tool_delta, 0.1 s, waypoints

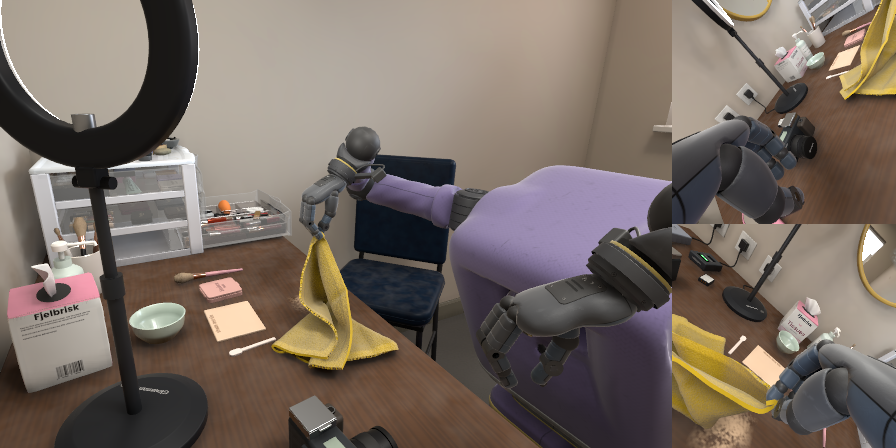R -34 265 779, -7 100 -4, -88 -8 -47, 0, tips 14 35 105, 26 43 106, 7 43 106. L 190 261 343, -9 100 1, 100 9 -4, 19, tips 17 -23 105, 26 -58 106, 7 -58 106. Camera 420, 0 30 95, 100 -1 0

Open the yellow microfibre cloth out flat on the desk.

R500500500500500500500t507529484i500482487m500490494 L500500500500500499500t500500500i500500499m500500499
